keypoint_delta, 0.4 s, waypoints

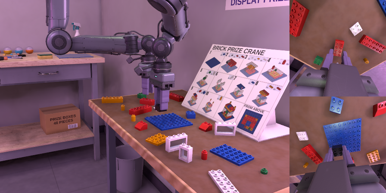R 63 273 927, 0 100 0, 45 0 -89, 30. L 17 272 1145, 0 100 0, -52 0 -85, 30. Base. Camera 332, 0 25 97, 100 -1 0

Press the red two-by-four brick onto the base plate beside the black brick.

R497513504503499494496500509 L500500499500500501500500501
